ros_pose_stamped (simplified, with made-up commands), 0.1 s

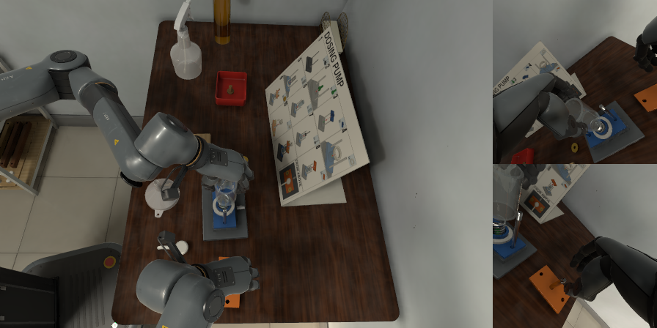R 582 -134 132, 0 -1 -100, 100 -2 0, 32, tips 17 22 124, 26 71 124, 6 71 124, -15 71 121. L 619 48 187, 0 1 -100, -98 19 0, 43, tips 17 -15 124, 26 -74 125, 6 -75 125, -14 -67 121. Camera 555 -217 844, 17 42 -89, 96 -27 5
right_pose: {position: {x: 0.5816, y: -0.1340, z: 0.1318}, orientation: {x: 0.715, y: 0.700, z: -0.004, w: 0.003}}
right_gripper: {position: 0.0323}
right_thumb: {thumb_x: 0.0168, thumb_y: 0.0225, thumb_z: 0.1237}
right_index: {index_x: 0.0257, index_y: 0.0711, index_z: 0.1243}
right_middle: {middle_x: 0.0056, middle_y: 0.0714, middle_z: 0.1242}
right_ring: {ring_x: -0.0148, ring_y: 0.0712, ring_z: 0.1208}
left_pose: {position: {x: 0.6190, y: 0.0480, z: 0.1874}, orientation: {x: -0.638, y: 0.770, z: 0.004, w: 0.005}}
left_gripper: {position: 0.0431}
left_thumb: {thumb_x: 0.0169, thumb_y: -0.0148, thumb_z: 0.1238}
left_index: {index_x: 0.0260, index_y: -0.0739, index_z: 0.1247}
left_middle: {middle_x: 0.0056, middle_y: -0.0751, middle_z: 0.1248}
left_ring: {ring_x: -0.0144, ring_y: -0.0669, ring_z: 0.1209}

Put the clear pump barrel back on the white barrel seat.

right_pose: {position: {x: 0.5818, y: -0.1340, z: 0.1317}, orientation: {x: 0.677, y: 0.736, z: -0.004, w: 0.003}}
right_gripper: {position: 0.0321}
right_thumb: {thumb_x: 0.0164, thumb_y: 0.0229, thumb_z: 0.1231}
right_index: {index_x: 0.0255, index_y: 0.0712, index_z: 0.1242}
right_middle: {middle_x: 0.0056, middle_y: 0.0714, middle_z: 0.1241}
right_ring: {ring_x: -0.0152, ring_y: 0.0716, ring_z: 0.1208}
left_pose: {position: {x: 0.6127, y: 0.0501, z: 0.1732}, orientation: {x: -0.638, y: 0.770, z: 0.006, w: 0.002}}
left_gripper: {position: 0.0283}
left_thumb: {thumb_x: 0.0192, thumb_y: -0.0362, thumb_z: 0.1205}
left_index: {index_x: 0.0251, index_y: -0.0611, index_z: 0.1216}
left_middle: {middle_x: 0.0056, middle_y: -0.0663, middle_z: 0.1224}
left_ring: {ring_x: -0.0147, ring_y: -0.0668, ring_z: 0.1209}
